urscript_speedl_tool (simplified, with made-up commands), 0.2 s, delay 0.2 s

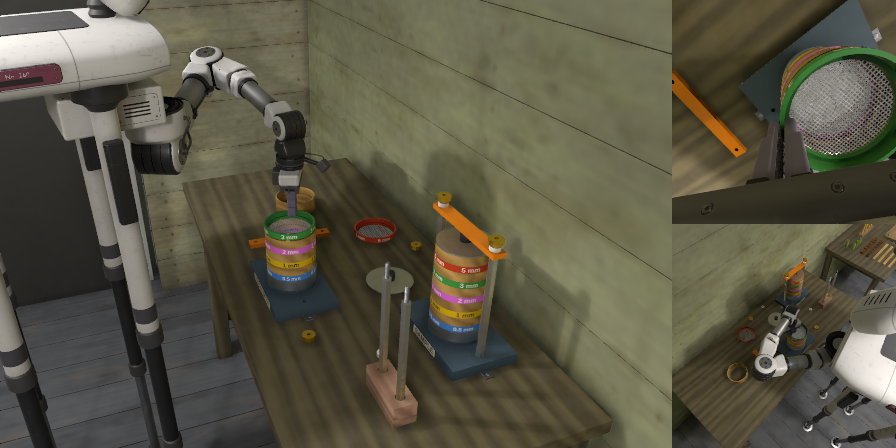R -111 719 1361, -1 100 0, -3 0 -100, 4. Base. Camera 1673, 0 49 87, 100 0 0

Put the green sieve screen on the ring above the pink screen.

speedl(in_tool([0.000, 0.000, 0.000, 0.00, 0.00, 0.00]), a=5)
rq_move(209)
set_base([0.000, 0.000, 0.00])
